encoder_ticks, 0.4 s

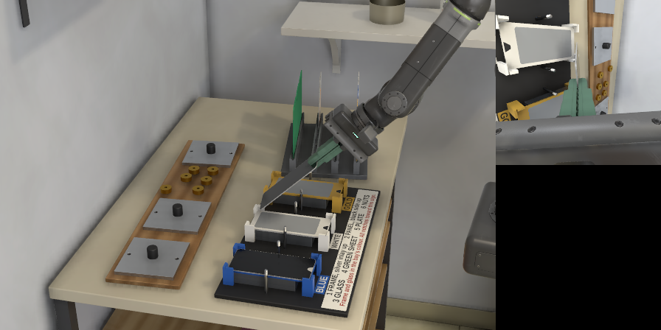R joints -25 25 122 23 -15 74, 485 103 166, 71 21 -68, 65 17 74, 1. Torso joints 469. Base. Camera 17 1526 948, 35 -81 -47, -92 -39 -2
1768,2328,3440,2315,1874,2889,1,469,0,0,2048

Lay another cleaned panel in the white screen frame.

1638,2378,3423,2612,1717,2754,0,469,0,0,2048
